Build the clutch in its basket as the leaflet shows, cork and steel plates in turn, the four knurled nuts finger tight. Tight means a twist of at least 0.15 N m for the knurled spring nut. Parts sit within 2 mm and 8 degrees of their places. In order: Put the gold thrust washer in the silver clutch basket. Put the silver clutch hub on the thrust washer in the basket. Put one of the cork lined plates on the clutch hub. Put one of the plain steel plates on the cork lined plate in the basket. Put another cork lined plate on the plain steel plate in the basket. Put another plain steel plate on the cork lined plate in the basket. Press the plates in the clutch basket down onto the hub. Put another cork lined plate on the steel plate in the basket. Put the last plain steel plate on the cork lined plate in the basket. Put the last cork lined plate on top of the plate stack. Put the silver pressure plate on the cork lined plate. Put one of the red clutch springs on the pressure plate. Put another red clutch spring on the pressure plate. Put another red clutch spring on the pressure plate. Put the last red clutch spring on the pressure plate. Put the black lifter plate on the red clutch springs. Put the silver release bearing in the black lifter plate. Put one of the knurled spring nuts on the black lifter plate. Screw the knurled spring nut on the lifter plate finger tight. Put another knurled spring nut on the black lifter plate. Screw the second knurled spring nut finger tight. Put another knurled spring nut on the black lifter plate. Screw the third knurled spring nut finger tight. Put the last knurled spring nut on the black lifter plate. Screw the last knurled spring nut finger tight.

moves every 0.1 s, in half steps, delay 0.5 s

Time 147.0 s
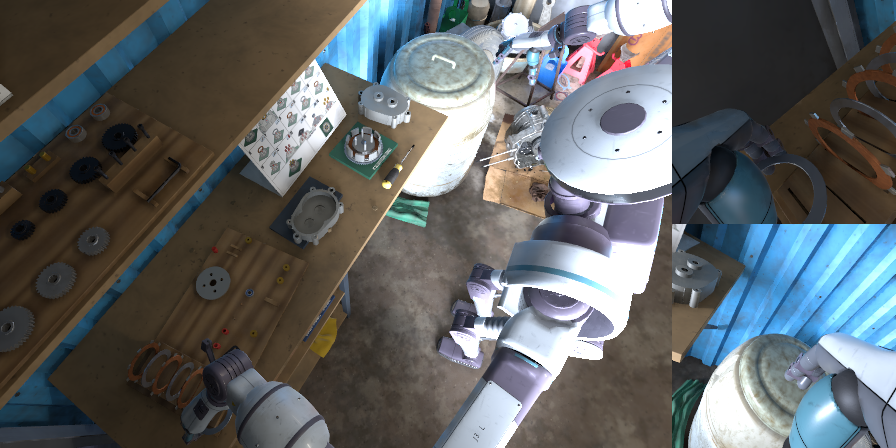C564 R643758515500600500432500573119t521486652i530630654m506630655e726625444 L407778251500600500571500571094t521500654i534381655m509389654e520702204

L531438559502514500500
L541448580504518499500
L545462591504522501500e502488498
L549474599504526501500
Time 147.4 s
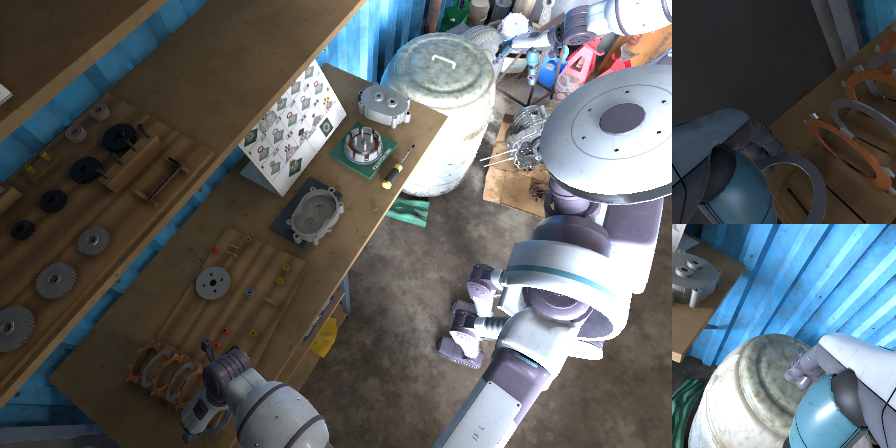C564 R643758515500600500432500573119t521486652i530630654m506630655e726625444 L407777252500600500571500571094t521500654i534381655m509389654e521702204

L549480601504530501500
L551488600506530499500
L551492602506528499500
L551494602506526499500
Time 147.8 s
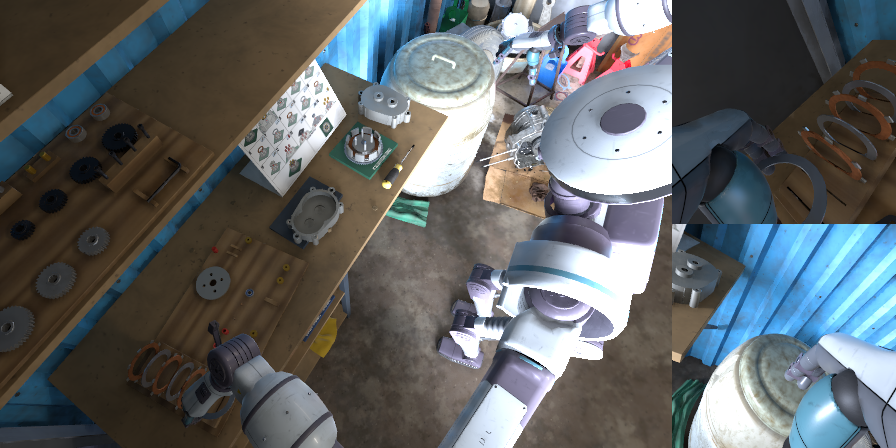C564 R643758515500600500432500573119t521486652i530630654m506630655e726625444 L413764262499600502577500563094t521500654i534381655m509389654e522700202

L551498602506526501500e482502515
L551498602504524501500e475498521
L551498602504522499500
L551500602504522499500
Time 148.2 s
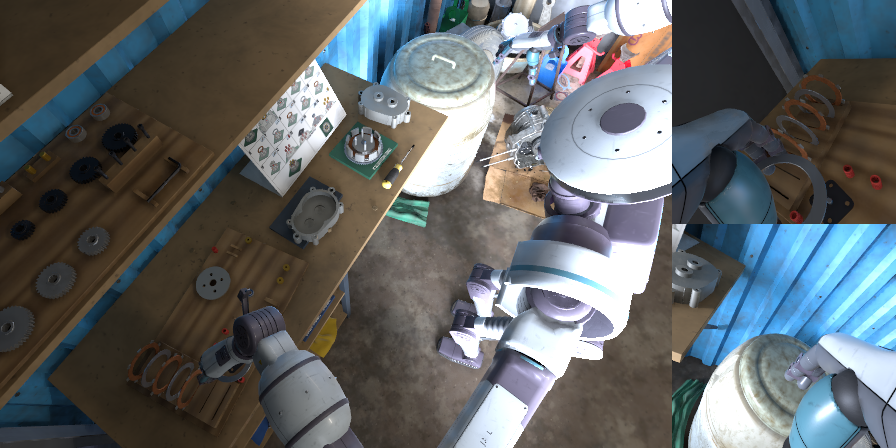C564 R643758515500600500432500573119t521486652i530630654m506630655e726625444 L423760283498600505588500547094t521500654i534381655m509389654e522699203

L549500603506522499500
L549502603504520499500
L549500601504520501500e459504544
L551500602504522501500
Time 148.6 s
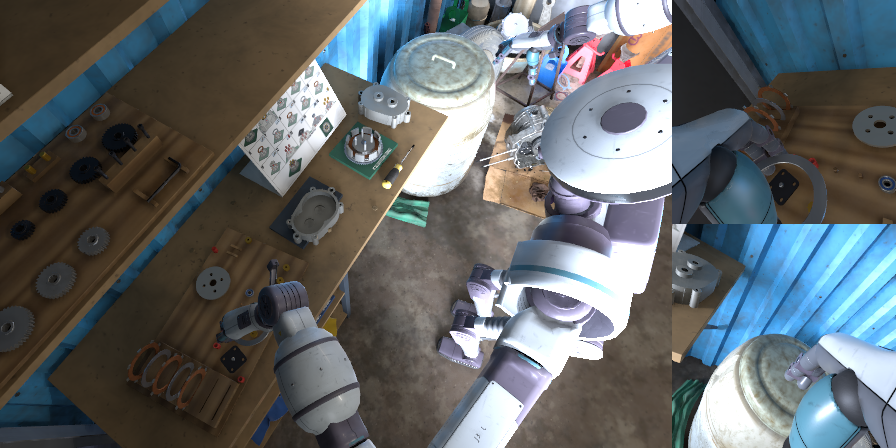C564 R643758515500600500432500573119t521486652i530630654m506630655e727626444 L434759304498600508595499530094t521500654i534381655m509389654e518699206

L549498601504522501500
L551500602504522499500
L549500601504520499500e456506559
L549500603504520499500e456506561
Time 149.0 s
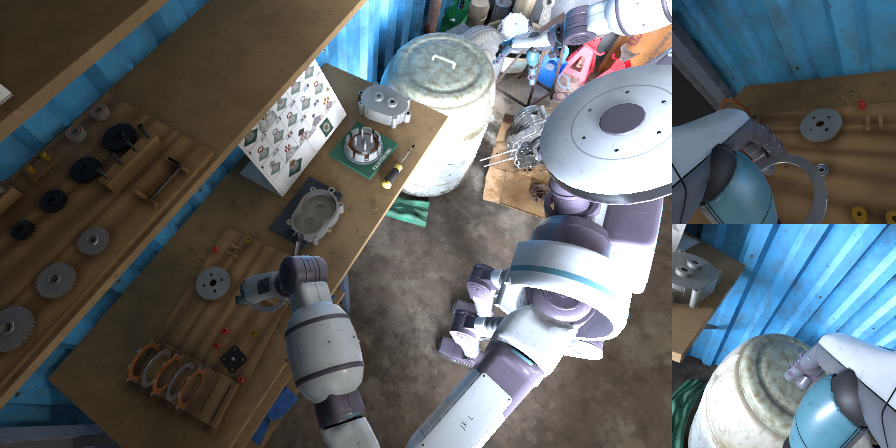C564 R643758515500600500432500573119t521486652i530630654m506630655e726625444 L443759323500599511599499517094t521500654i534381655m509389654e510702214

L549498603504522499500e458508569
L551500602504522499500e460510568
L551500600506522499500e463510574
L549500601506520497500e463510576
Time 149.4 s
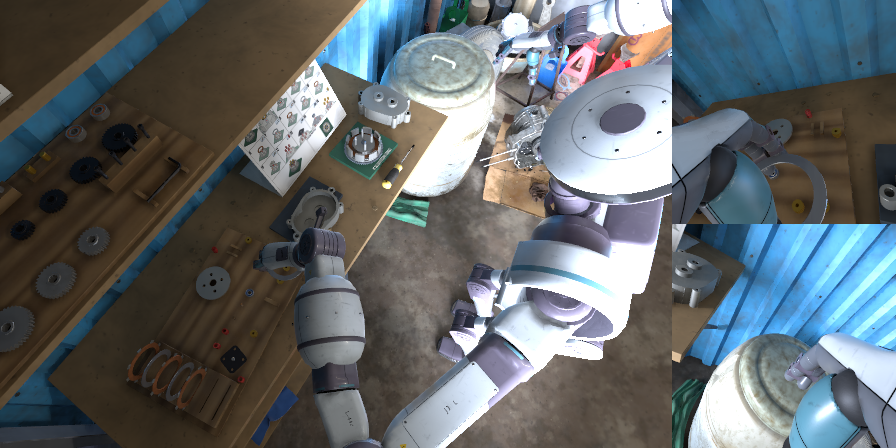C564 R643758515500600500432500573119t521486652i530630654m506630655e726625444 L454759344500599513600500502094t521500654i534381655m509389654e501703224

L549500601504520497500e464510582
L549500603504522497500e468512583
L549500603504522499500e471508587
L549498603504520499500t502492501i498508501e473506586
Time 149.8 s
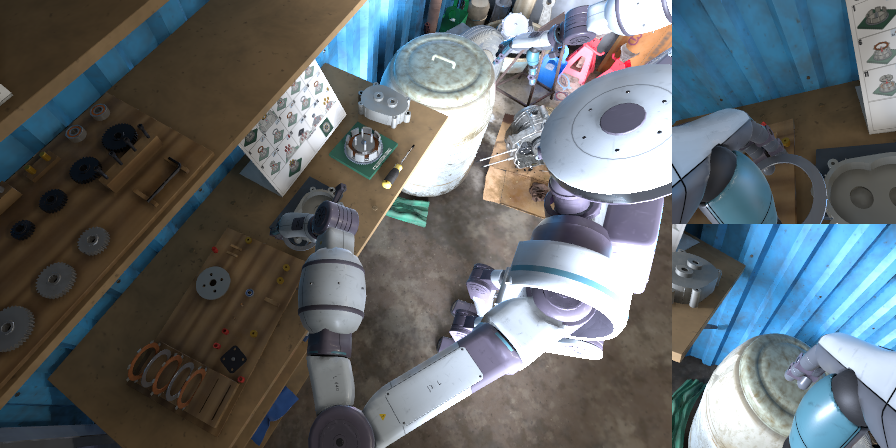C564 R643758515500600500432500573119t521486652i530630654m506630655e726625444 L466758368503599515599500484094t521500654i534381655m509389654e492705239

L551500602504520497500e477510587
L549498601506522497500e483512586
L549500601506522499500e485510586
L549502601506524499500e490510587
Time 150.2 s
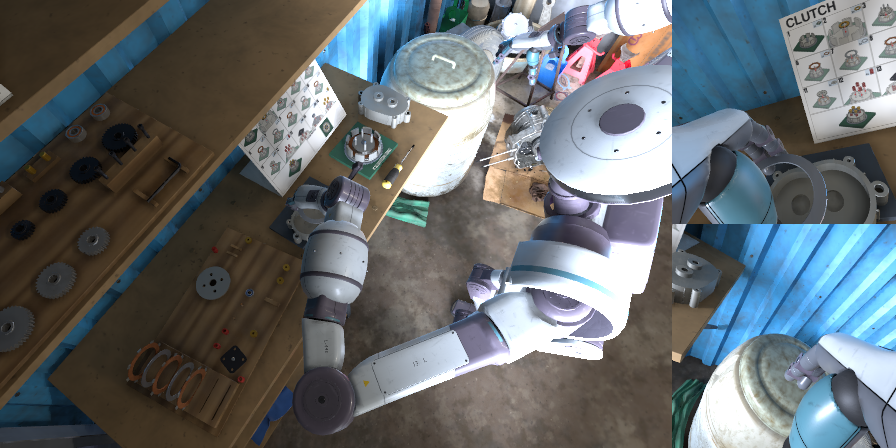C564 R643758515500600500432500573119t521486652i530630654m506630655e726625444 L476759389507598517595499470094t521500654i534381655m509389654e485707256

L549502603506524497500e494510589
L547504603506526497500e497512586
L549506601506528497500e501514585
L549508601506532499500e503514581
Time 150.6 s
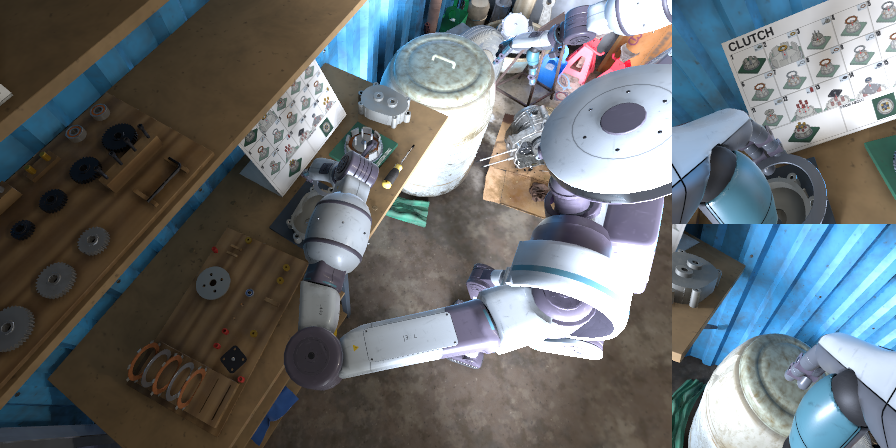C564 R643758515500600500432500573119t521486652i530630654m506630655e727625444 L486758408510598517591498458094t522500654i533382655m509389654e480709275

L547510601508532499500t500492501i500507501e507516580
L547518599506524497500e512520585
L544524594504514499500e516520587
L533538571504508499500e516526566
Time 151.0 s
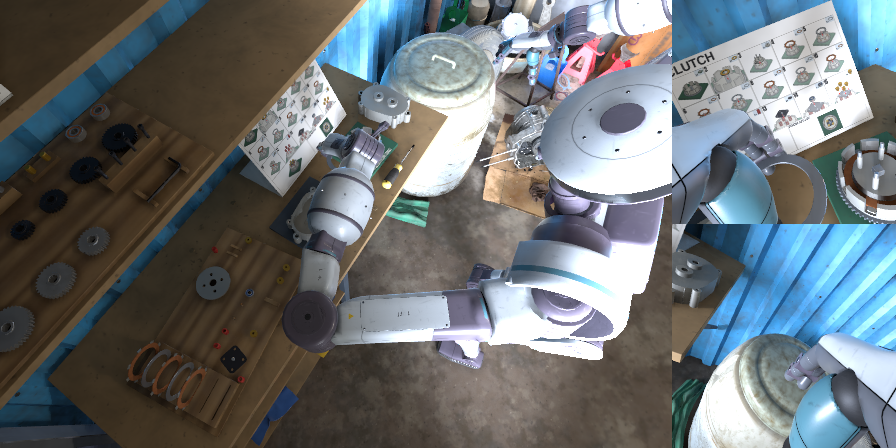C564 R643758515500600500432500573119t521486652i530630654m506630655e726625444 L497759432516597518580498440094t522500654i533382655m509389654e478710294

L522550545504506499500
L508552519
L501548504
L498530498
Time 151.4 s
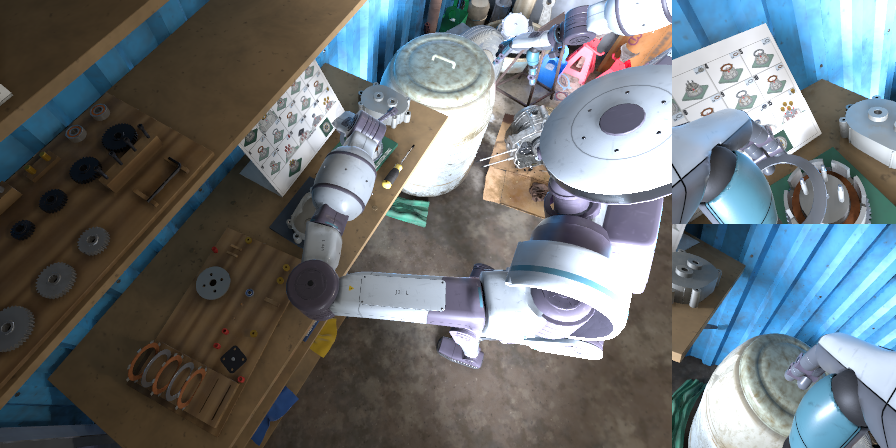C564 R643758515500600500432500573119t521486652i530630654m506630655e726625444 L508761453521596517566499425094t521500654i533382655m509389654e480713312

L500512498
hold
hold
Lt499494501i500505501
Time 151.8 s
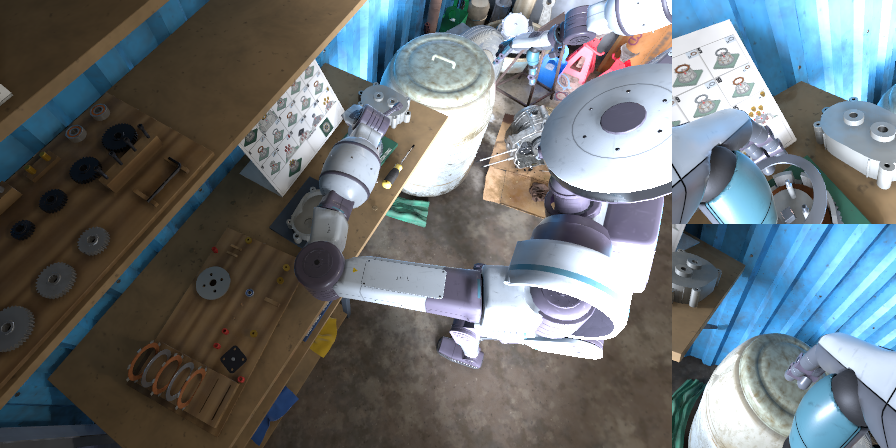C564 R643758515500600500432500573119t521486652i530630654m506630655e726625444 L514770464522596517562499422094t521500654i534382655m509389654e483719322

Lt500498500i500502500
Lt501500500i500499500m500499500
Lt501501500
Li500499500m500498500
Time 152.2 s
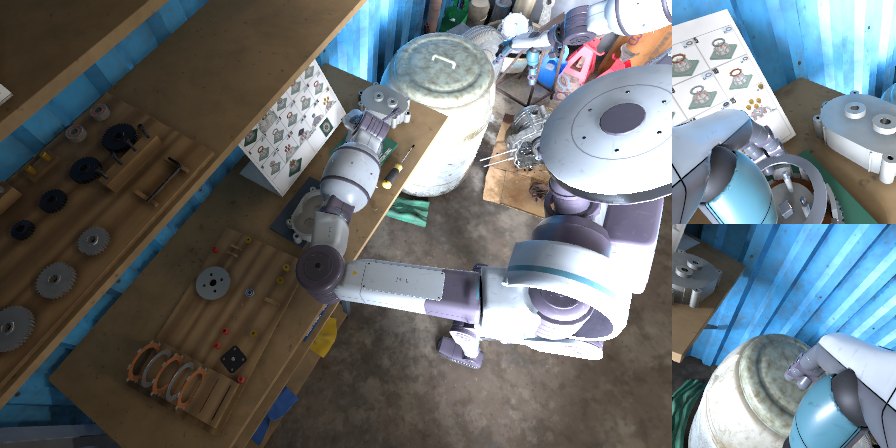C564 R643758515500600500432500573119t521486652i530630654m506630655e726625444 L513774464522596518562500422094t521500654i534382655m509389654e483722322

Lt500501500i500499500m500498500
Lt500503500i500497500m500496500
Lt500507500i500495500m500492500
Lt500510499i500492499m500486500
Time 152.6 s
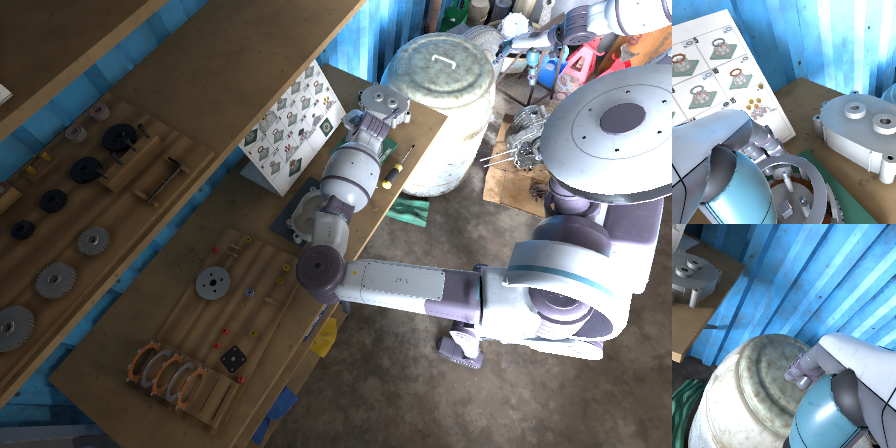C564 R643758515500600500432500573119t521486652i530630654m506630655e726625444 L513774464522596518562500422096t521501653i534381654m509389654e483722322

Lt500508498m500486500
hold
hold
hold
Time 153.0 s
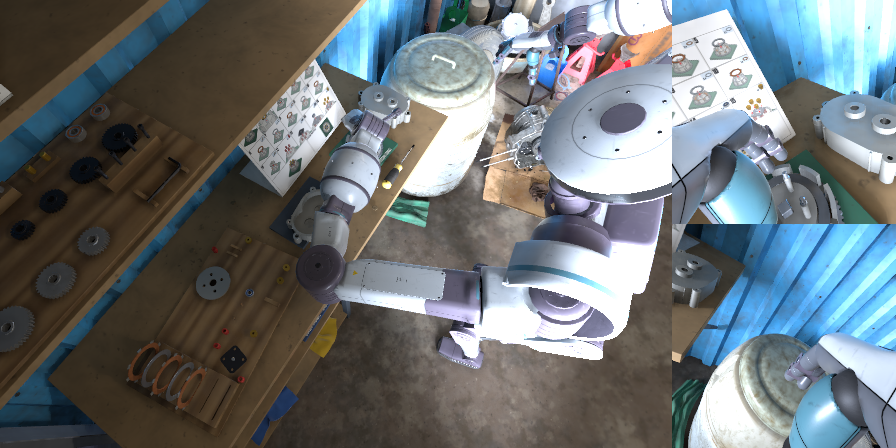C564 R643758515500600500432500573119t521486652i530630654m506630655e726625444 L513774464522596518562500422100t521503653i534379654m509386654e483722322

hold
hold
hold
L500498500
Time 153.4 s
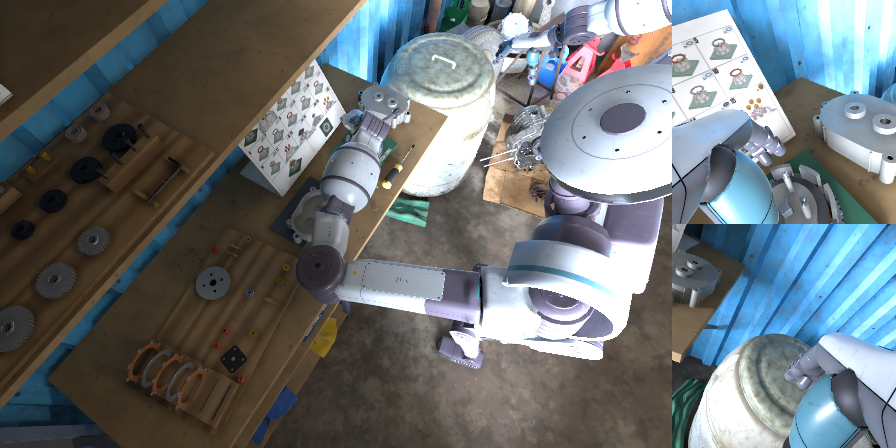C564 R643758515500600500432500573119t521486652i530630654m506630655e726625444 L513774464522596518562500422119t521513652i534371654m509371655e483722322

L500488500
L500476500
L500470500e494474501
L500472500e496478503
L500482500e498486502
Le500496502
L500500500
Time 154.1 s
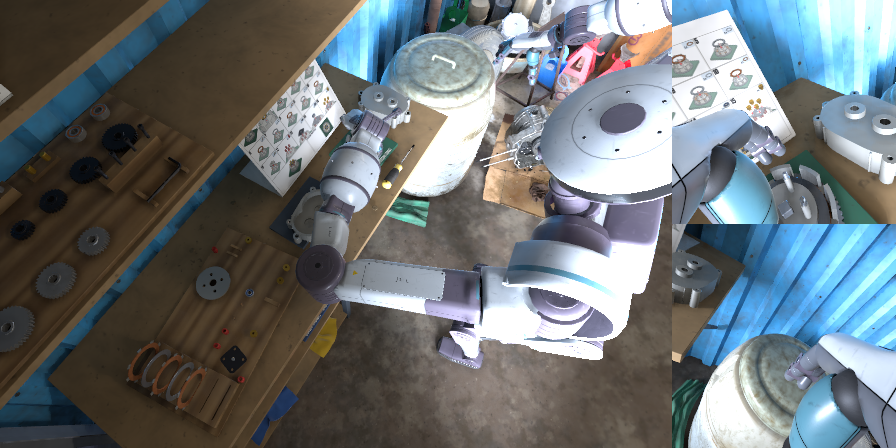C564 R643758515500600500432500573119t521486652i530630654m506630655e726625444 L513773464522596518562500422119t521513652i534371654m509370655e483721322

hold
hold
Le504524501
Le512556500
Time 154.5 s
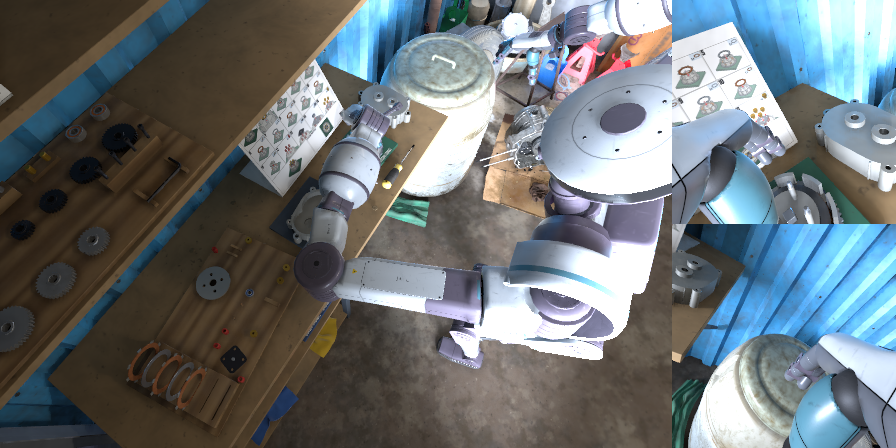C564 R643758515500600500432500573119t521486652i530630654m506630655e726625444 L513768464522596518563500422119t521513652i534371654m509370655e482718322

Le516572501
Le521570502
Le523572506
Le528572507
Le530572509
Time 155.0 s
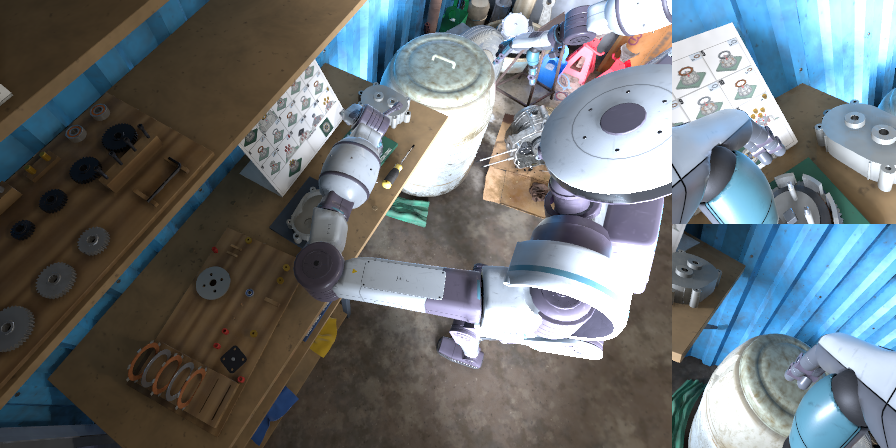C564 R643758515500600500432500573119t521486652i530630654m506630655e726625444 L513768464522596518562500422119t521513652i534371654m509370655e482719322

L500502500e532568510
Le535568512
Le537566516
Le531550515
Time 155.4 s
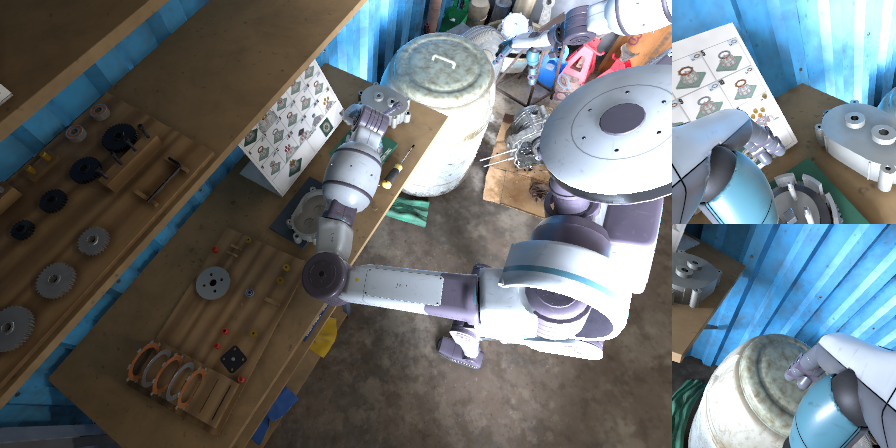C564 R643758515500600500432500573119t521486652i530630654m506630655e726625444 L513768464522596518562500422119t521513652i534371654m509370655e486734322

hold
hold
hold
L496484489502496500500
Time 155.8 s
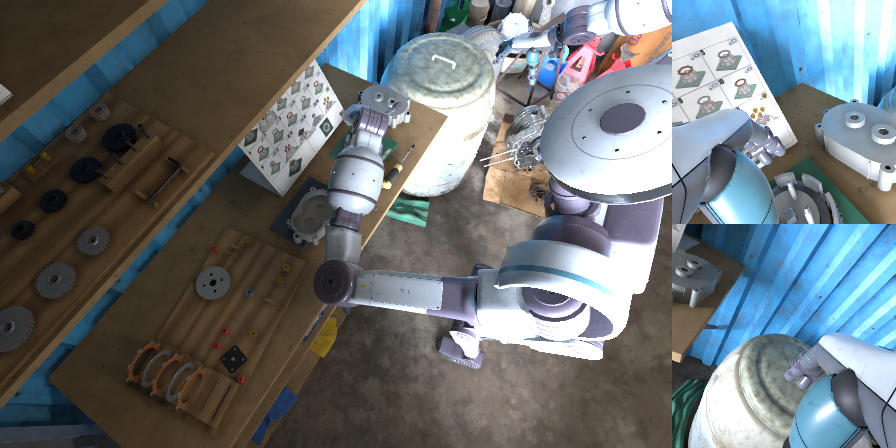C564 R643758515500600500432500573119t521486652i530630654m506630655e726625444 L513768464522596518562500422119t521513652i534371654m509370655e493748324

L487466472504492499500
L472458444504490497500
L459462422506488497500
L454472413509480496500
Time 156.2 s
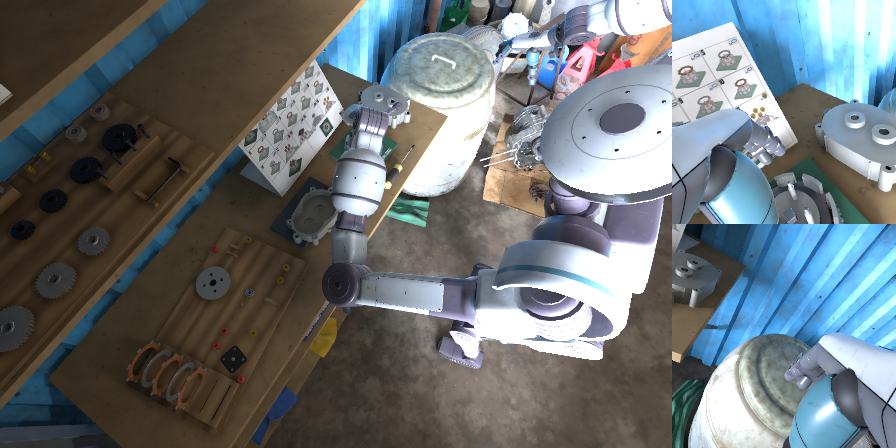C564 R643758515500600500432500573119t521486652i530630654m506630655e726625444 L513768464522596518563500422119t521513652i534371654m509370655e497755325

L454482413513474494500
L453490411515470493500e506524401
L452494405515468493500e509522395
L449494400515466493500e515520394
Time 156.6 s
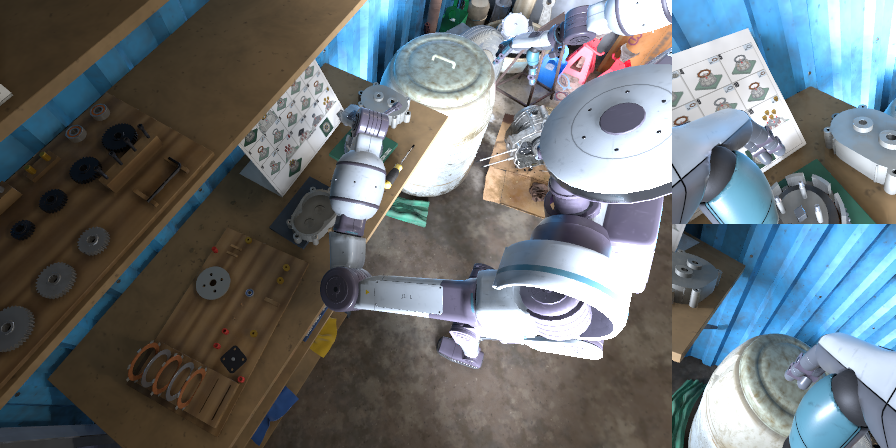C564 R643758515500600500432500573119t521486652i530630654m506630655e726625444 L510763458522595521566501425119t521513652i534371654m509370655e495754321

L449498398513468494500e521520392
L446498396513470494500e523512392
L447502398513472494500e527508389
L447502398513474494500
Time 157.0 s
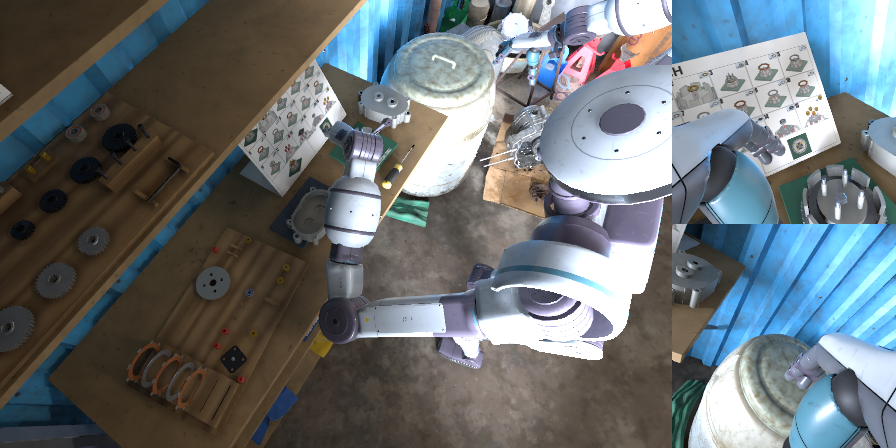C564 R643758515500600500432500573119t521486652i530630654m506630655e726625444 L501758441521592533578505438119t521514652i534371654m509370655e495758301

L447502398511476494500
L447502398511476494500
L447502398511474496500e536486396
L449502398511474496500e538478397
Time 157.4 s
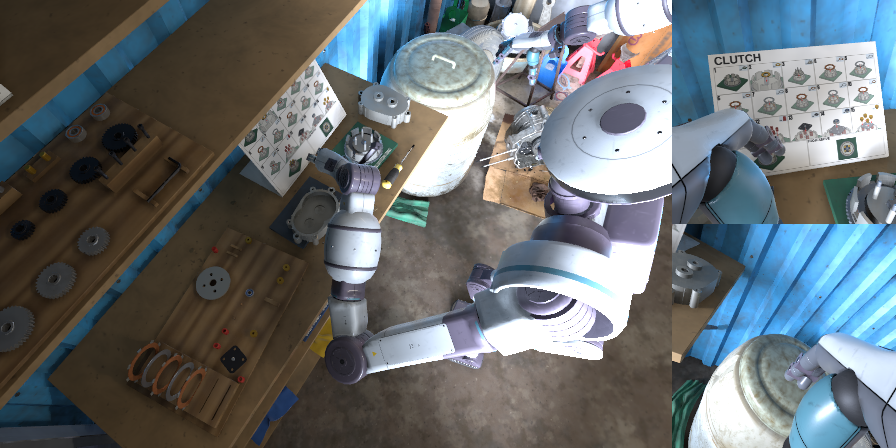C564 R643758515500600500432500573119t521486652i530630654m506630655e726625444 L490756420516587547590507458119t521513652i534371654m509370655e499762278

L449502398511474496500e543476401
L447502400511476496500e546472404
L447504400511476496500e546468408
L447502398511476496500e547462412
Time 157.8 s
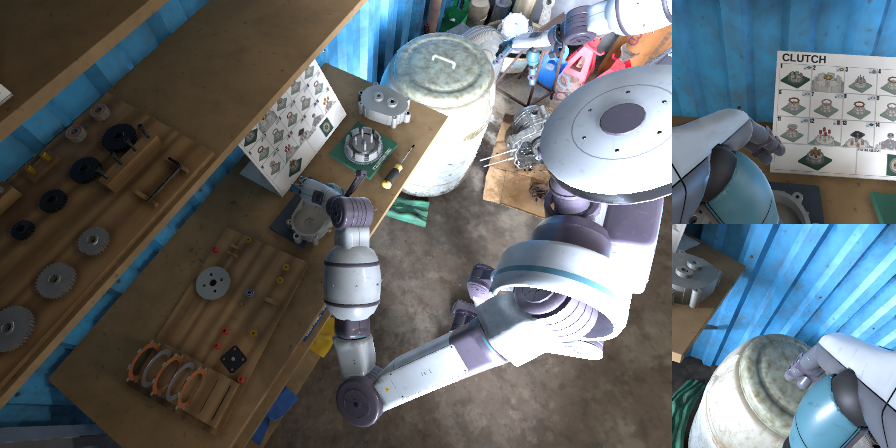C564 R643758515500600500432500573119t521486652i530630654m506630655e726625444 L478756399510581557597505476119t521513652i534371654m509370655e506762256

L449502398511474496500e548460416
L449502400510474500500e550456420
L451502399511474504500e551456426
L451502399510476508500e552454429
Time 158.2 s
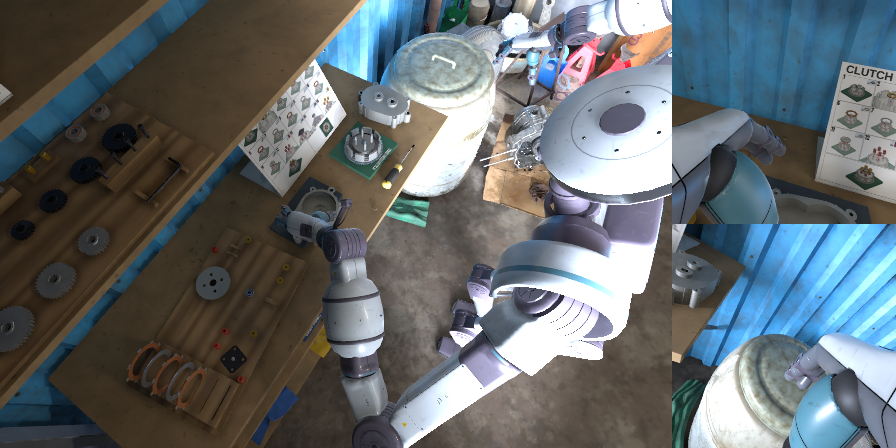C564 R643758515500600500432500573119t521486652i530630654m506630655e726625444 L467757378502576565600503494119t521513652i534371654m509370655e515757235

L451504399510474508500e551456436
L449502400510474508500e549456446
L449504401510474508500e548464453
L449504401510474508500
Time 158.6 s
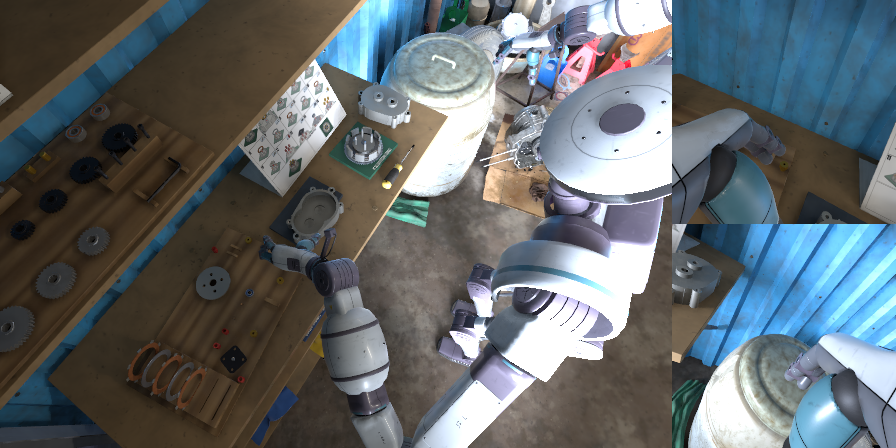C564 R643758515500600500432500573119t521486652i530630654m506630655e726625444 L455757357491570571599500512119t521513652i534371654m509370655e525749217

L449504401512474508500
L449504400512474508500
L449506400510474508500e549534489
L449506400510472508500e546546498
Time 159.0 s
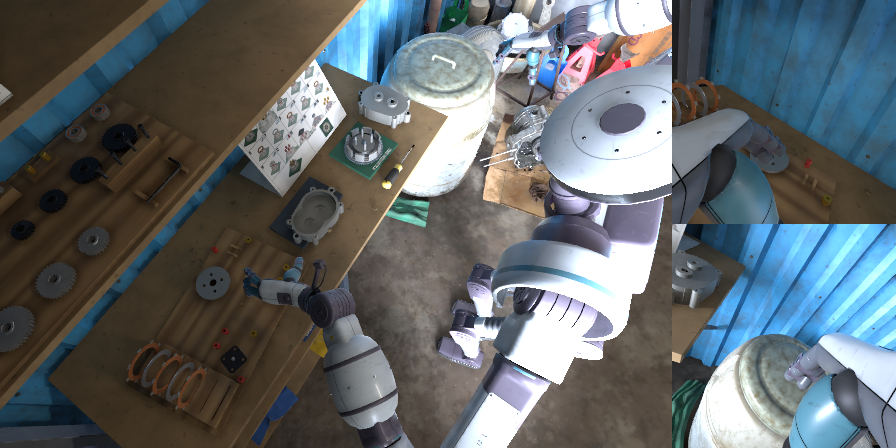C564 R643758515500600500432500573119t521486652i530630654m506630655e726625444 L444757336475564573595504530119t521514652i534371654m509370655e536739203

L449506401512470508500e544562508
L449510401514468508500e544576518
L450514403514466510500e538582528
L451516407514464512500e532588539
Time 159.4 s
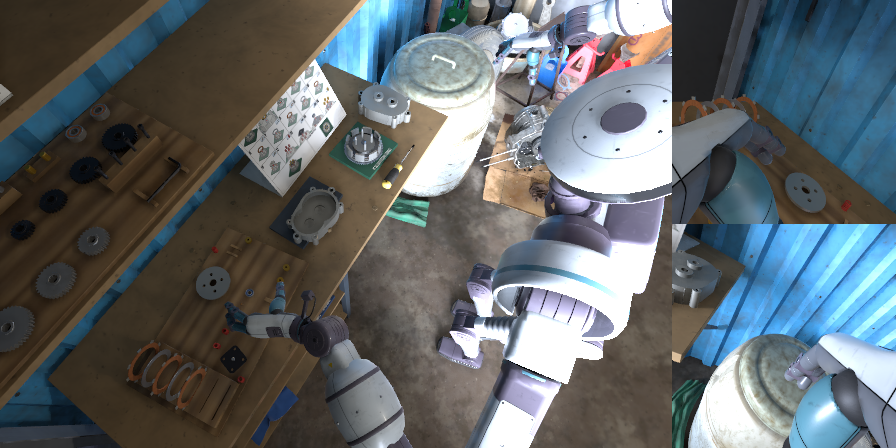C564 R643758515500600500432500573119t521486652i530630654m506630655e727626444 L433757316459556572589506546119t521514652i534371654m509370655e546737196

L454518413514464512500e525590548
L454524417514466510500e520586551
L457530420512470508500e513576550
L457542422510474508500e511566549
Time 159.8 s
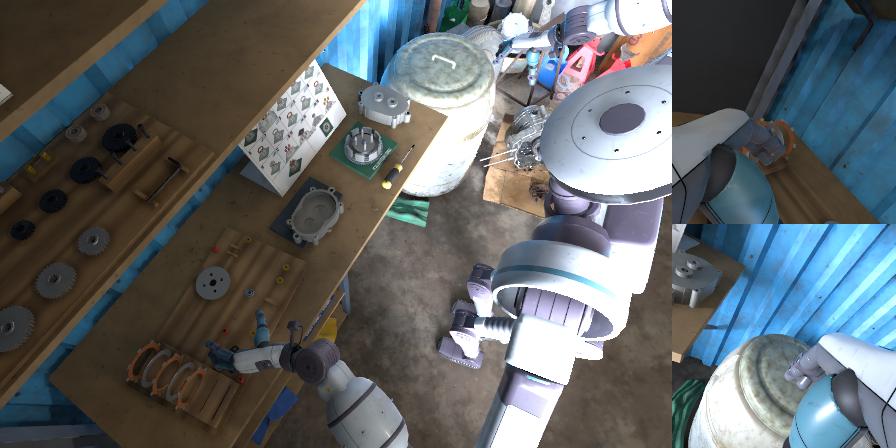C564 R643758515500600500432500573119t521486652i530630654m506630655e726625444 L422758295442548566577506563119t521514652i534371654m509370655e555747196

L460552428509478506500
L471558450507482505500
L484552477505486505500
L495534495
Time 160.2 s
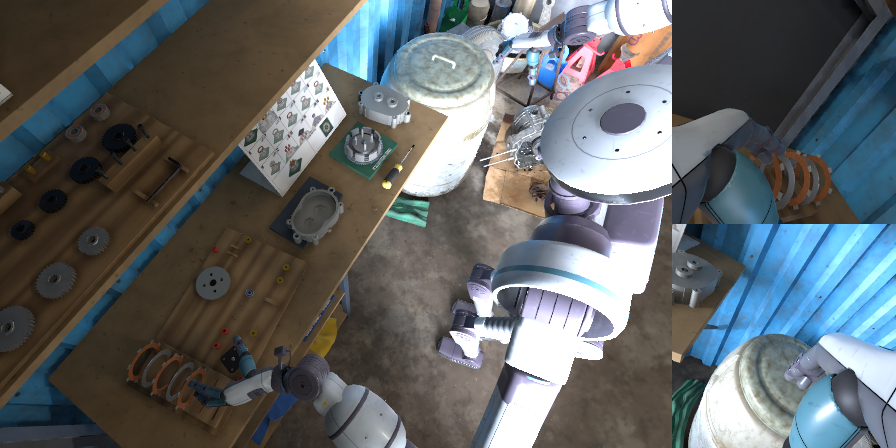C564 R643758515500600500432500573119t521486652i530630654m506630655e726625444 L411761276425537555560503580119t521514652i534371654m509370655e561763204

L498514502502496502500
Le496500503
L500502500
hold
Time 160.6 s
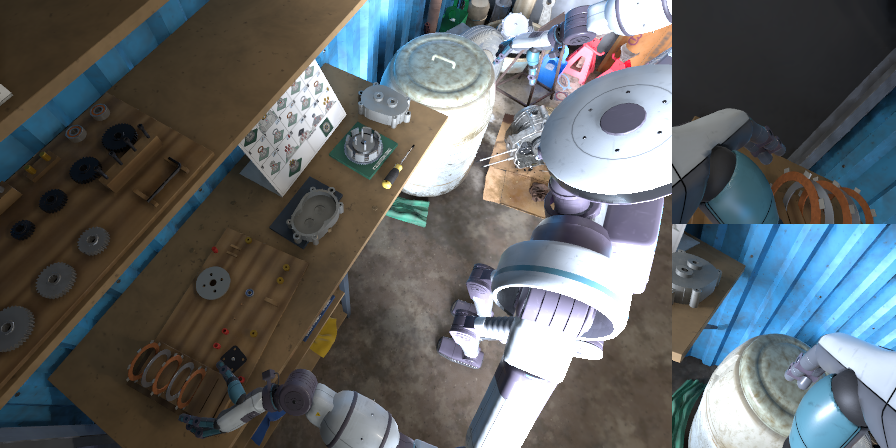C564 R643758515500600500432500573119t521486652i530630654m506630655e726625444 L403770261416530545547500588119t521514652i534371654m509370655e563775213

hold
hold
L483506509
L468516516
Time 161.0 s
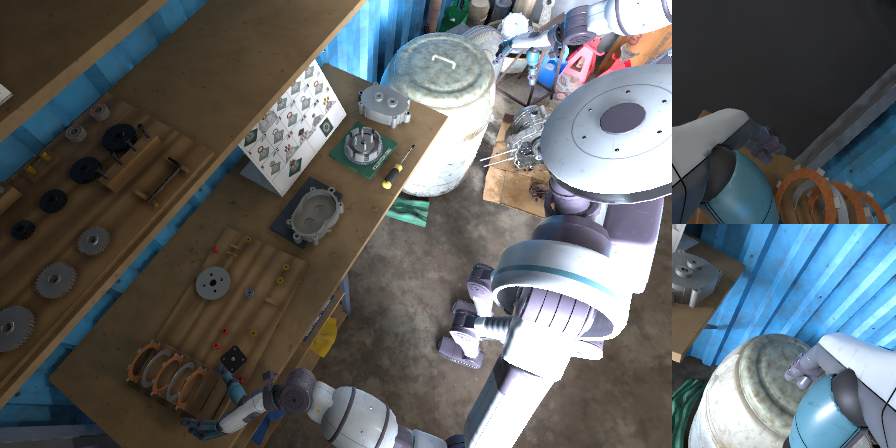C564 R643758515500600500432500573119t521486652i530630654m506630655e726625444 L402774260414528542544500590119t521514652i534371654m509370655e564780217

L459520520
L459518520e464508525
L462514517
L470510516
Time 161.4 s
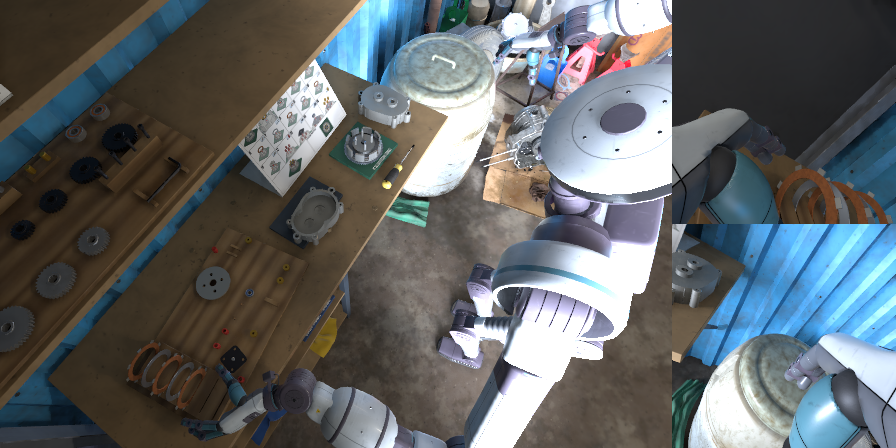C564 R643758515500600500432500573119t521486652i530630654m506630655e727626444 L402774260414528542544500590119t521514652i534371654m509370655e564779217

L481506509
hold
L500500500
hold
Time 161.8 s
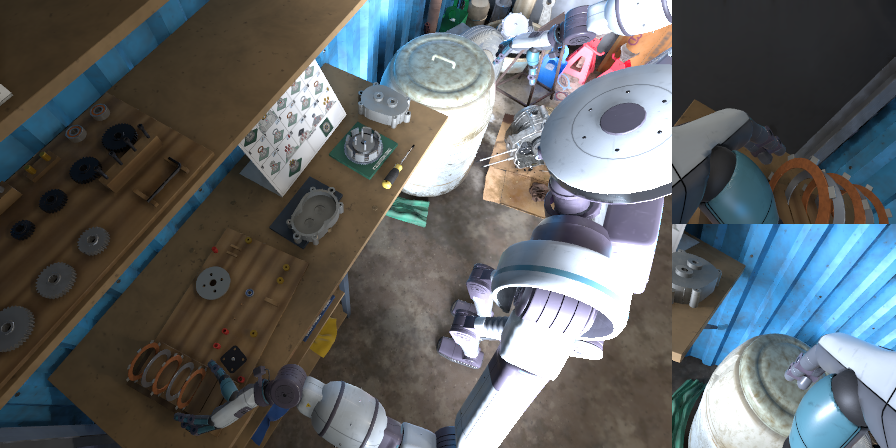C564 R643758515500600500432500573119t521486652i530630654m506630655e726625444 L395778263414528542544500590119t521514652i534371654m509370655e557781222

Lt500493502i500504501m500501500
Lt500490502i500508501m500504500
Lt500490501i500508501m500505500
Li500506500m500505500
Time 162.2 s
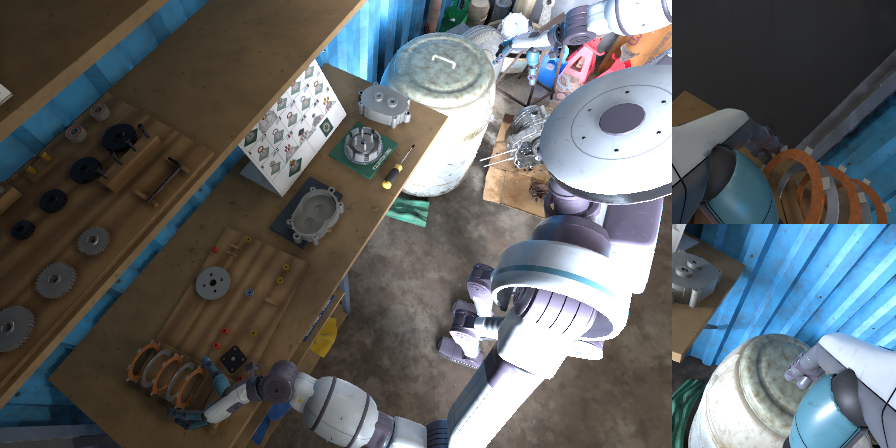C564 R643758515500600500432500573119t521486652i530630654m506630655e726625444 L390779266414528542544500590119t521514652i534371654m509370655e553782226

Lt500501500i500505500m500501500
Li500505500
Li500506500
Lt500497500i500501500m500501500
Lt501491501i500501500m500503500
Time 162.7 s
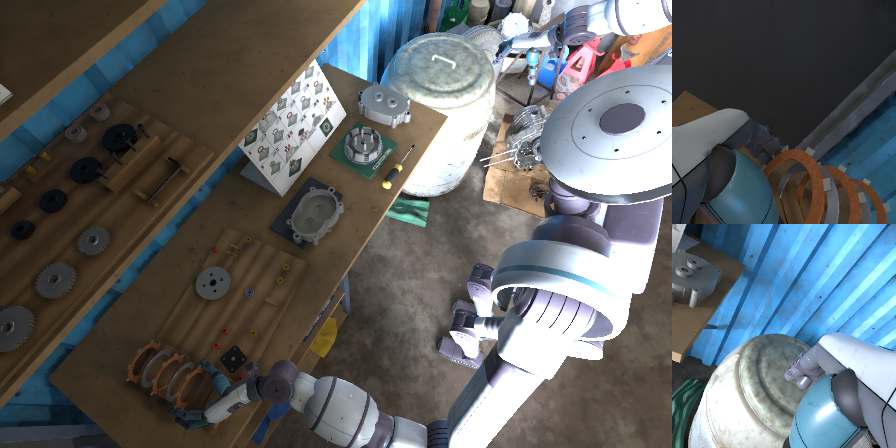C564 R643758515500600500432500573119t521486652i530630654m506630655e726625444 L390779266414528542544500590111t521506653i534377655m509372654e554783226

Lt501487502i500503501m500505501
Lt501488502i500506501m500506501
L500494500
L500488500t500489501i500508501m500507500
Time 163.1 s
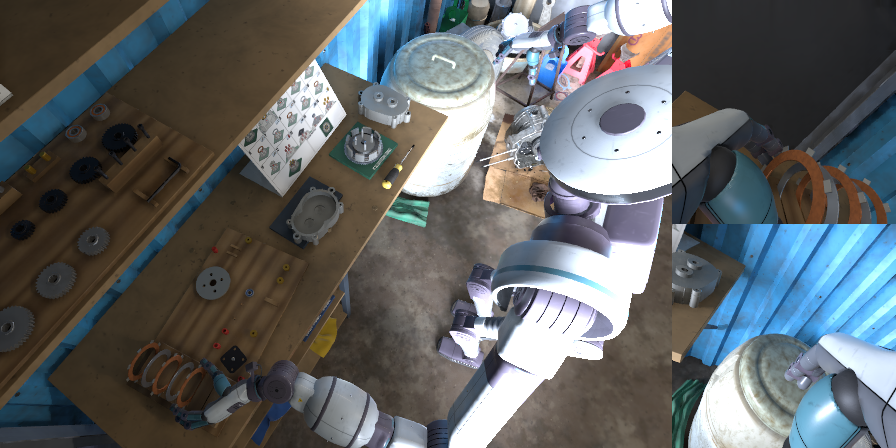C564 R643758515500600500432500573119t521486652i530630654m506630655e726625444 L390779266414528542544500590109t521508653i534383654m509374654e553783226

L500476500
L502468500e491482483
L502460500e491478481
L502460498e489478484
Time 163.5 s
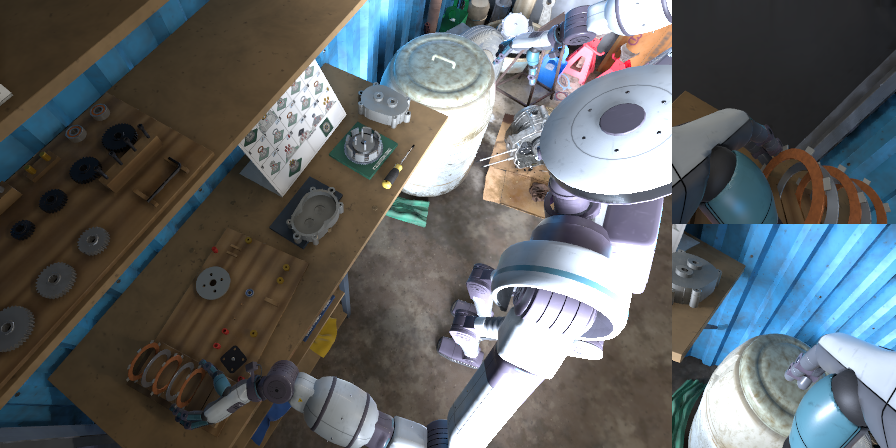C564 R643758515500600500432500573119t521486652i530630654m506630655e726625444 L390779266414528542544500590105t521504653i534382654m509375655e553783226

L500472500t501489502m500502500
L500490500
hold
hold
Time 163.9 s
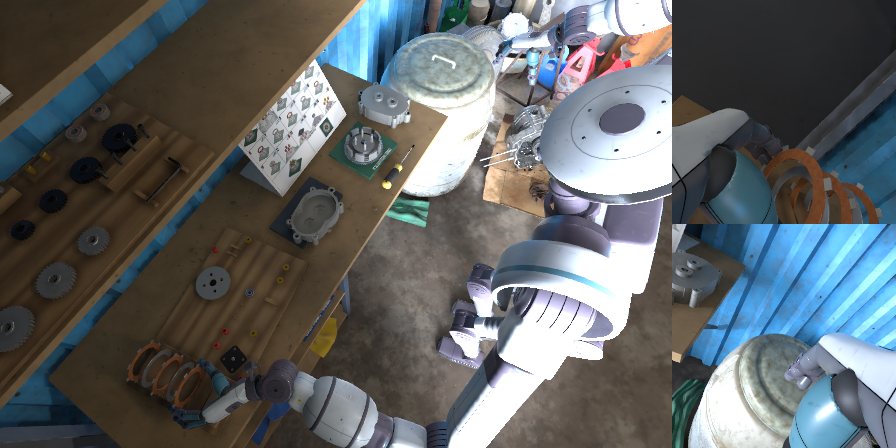C564 R643758515500600500432500573119t521486652i530630654m506630655e726625444 L390775266414528542544500590104t521504653i534383654m509376655e552781224

L500476502498504498500
L503454508495506497500
L517434527493512495500e486446456
L534438551491518494500e489438449
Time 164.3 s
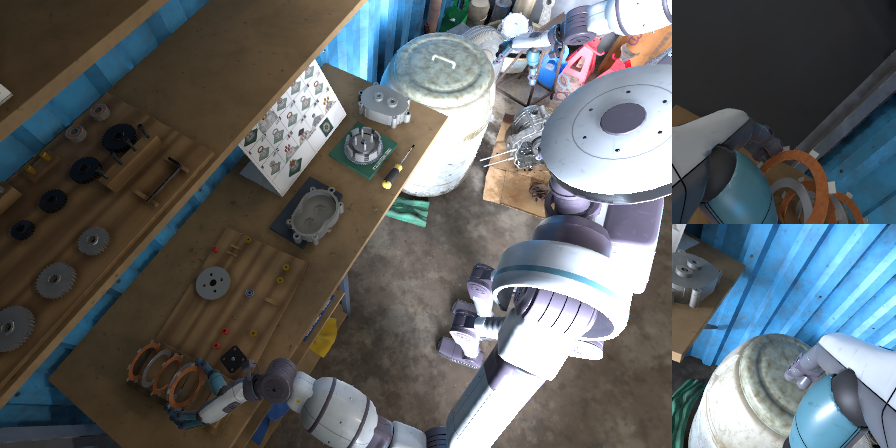C564 R643758515500600500432500573119t521486652i530630654m506630655e726625444 L391769266414528542544500590102t521503653i534383654m509380655e551778222

L543444569488520492500e489438451
L547460577488522490500e489442459
L545472577486528488500e488434455
L542480574483532487500e485420452
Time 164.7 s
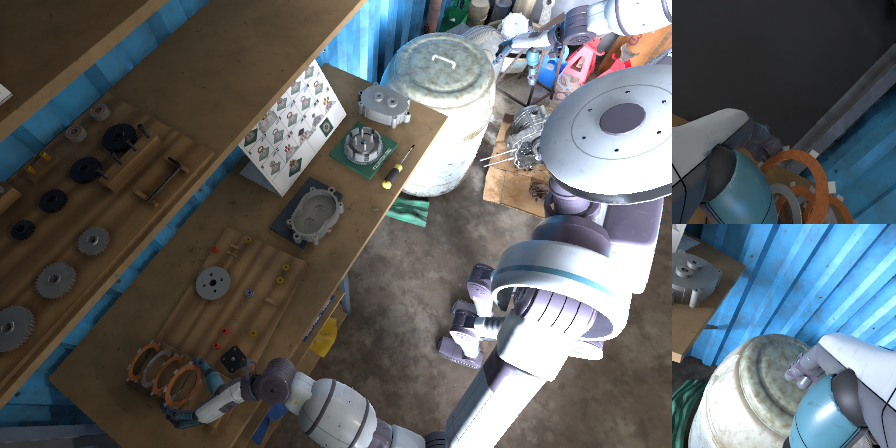C564 R643758515500600500432500573119t521486652i530630654m506630655e726625444 L391765266415530543546501589102t521503653i534383654m509379655e550775219

L545484577481534487500e480414455
L548484583481534487500e475412462
L553488590483532487500e469418473
L554488594483532487500e465426484
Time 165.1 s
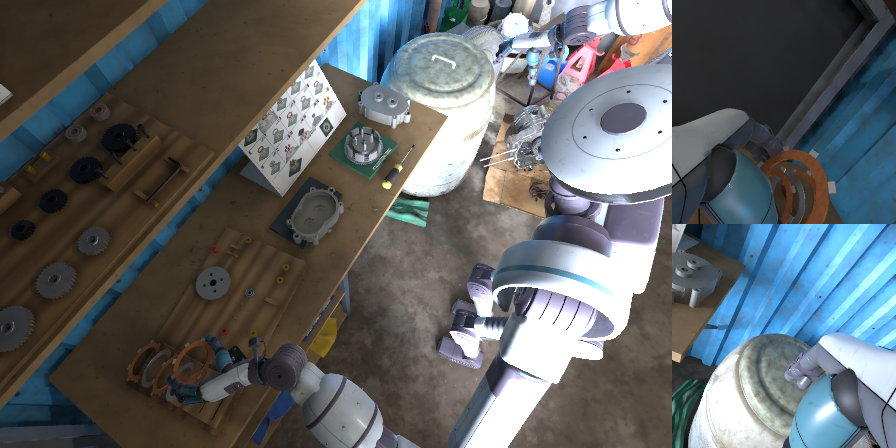C564 R643758515500600500432500573119t521486652i530630654m506630655e726625444 L400753281424539553559505581102t521503653i534383654m509379655e548763210

L554492596483532487500e462442495
L554494596484530489500e461460507
L554496596486528488500e459480518
L554496598486528488500e456498528
